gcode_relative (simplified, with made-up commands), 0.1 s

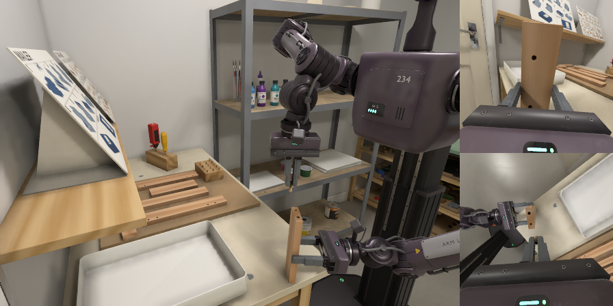R 499 34 274, -1 0 -100, 86 -50 -1, 6. L 500 72 88, 88 -48 1, -48 -88 1, 59. Base. Camera 888 497 574, -40 -84 -36, -90 43 -1

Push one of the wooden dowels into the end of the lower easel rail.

T1 G91 G1 X3.8 Y14.4 Z-2.1 A0.0 B0.0 C0.0 S0.0
T2 G91 G1 X0.0 Y0.3 Z0.0 A0.0 B0.0 C0.0 S49.4
